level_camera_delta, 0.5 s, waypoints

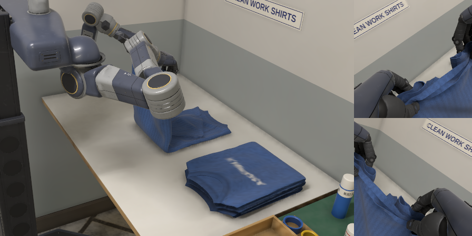R -21 587 1390, 3 95 32, 63 -26 73, 1, tips 16 50 123, 22 65 125, 5 67 126, -12 57 121, -27 62 109. L -108 587 1537, 30 95 -11, -93 26 -26, 0, tips 16 -50 122, 21 -66 126, 4 -65 124, -12 -57 120, -28 -62 110. Base. Camera 1692, 3 47 88, 100 -7 0

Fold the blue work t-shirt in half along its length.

R536521523497500504499t505533480i498478492m500488495r500500500l500500500 L535521523497500504499t504470481i499522492m500509497r500500500l500500500 B500500500
